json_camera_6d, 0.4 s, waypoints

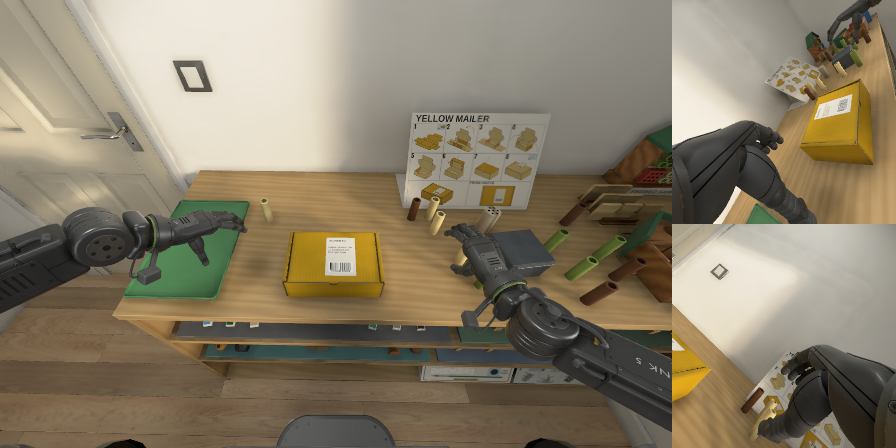R 247 56 538, -12 0 99, -13 -99 -2, 60, tips 13 3 104, 18 76 105, 3 76 105, -10 76 102, -23 77 91. L -236 44 535, 18 49 85, -67 69 -26, 81, tips 12 11 103, 18 -89 104, 3 -90 105, -10 -90 102, -24 -88 86. Base. Head 0 49. Camera 624, 0 -66 -75
{"right": {"position": [0.247, 0.056, 0.538], "rotation": [-0.984, 0.135, -0.120, -0.133, -0.991, -0.021], "gripper": 0.060, "thumb": [0.013, 0.003, 0.104], "index": [0.018, 0.076, 0.105], "middle": [0.003, 0.076, 0.105], "ring": [-0.010, 0.076, 0.102], "little": [-0.023, 0.077, 0.091]}, "left": {"position": [-0.236, 0.044, 0.535], "rotation": [0.715, 0.528, -0.458, -0.675, 0.693, -0.256], "gripper": 0.081, "thumb": [0.012, 0.011, 0.103], "index": [0.018, -0.089, 0.104], "middle": [0.003, -0.090, 0.105], "ring": [-0.010, -0.090, 0.102], "little": [-0.024, -0.088, 0.086]}, "base": [0.000, 0.000, 0.000], "head": [-0.002, 0.850]}

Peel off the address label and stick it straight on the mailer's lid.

{"done": true}
